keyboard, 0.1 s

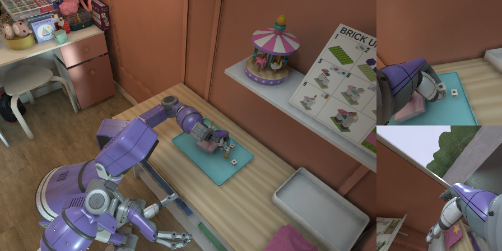R 11 693 304, 94 6 34, 33 10 -94, 96, tips 15 -12 123, 21 106 124, 4 106 125, -13 107 122. L 238 1044 814, 37 91 -18, -58 7 -81, 9, tips 15 -28 124, 15 -62 125, 7 -44 65, -10 -42 57. Base. Camera 1922, 3 74 68, 100 -5 0

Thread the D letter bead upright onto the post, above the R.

L> a8 r15 w13 x9
